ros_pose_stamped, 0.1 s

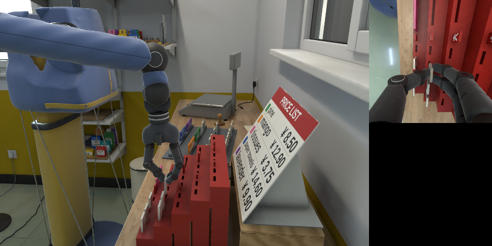R 680 -604 143, 7 1 -100, 98 18 7, 0, tips 0 -10 176, 15 12 178, -15 13 177. Base. Camera 950 -1421 586, -23 92 -30, 97 24 -1
pose: {position: {x: 0.6802, y: -0.6045, z: 0.1430}, orientation: {x: 0.642, y: 0.766, z: 0.027, w: 0.022}}
gripper: {position: 0.0000}
thumb: {thumb_x: 0.0000, thumb_y: -0.0096, thumb_z: 0.1760}
index: {index_x: 0.0152, index_y: 0.0123, index_z: 0.1777}
middle: {middle_x: -0.0152, middle_y: 0.0127, middle_z: 0.1772}
base: {forward: 0.0000, left: 0.0000, turn_left: 0.000}

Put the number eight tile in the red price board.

pose: {position: {x: 0.6797, y: -0.6039, z: 0.1399}, orientation: {x: 0.641, y: 0.766, z: 0.027, w: 0.024}}
thumb: {thumb_x: 0.0000, thumb_y: 0.0151, thumb_z: 0.1626}
index: {index_x: 0.0152, index_y: -0.0082, index_z: 0.1681}
middle: {middle_x: -0.0152, middle_y: -0.0066, middle_z: 0.1679}
base: {forward: -0.0001, left: -0.0001, turn_left: 0.000}
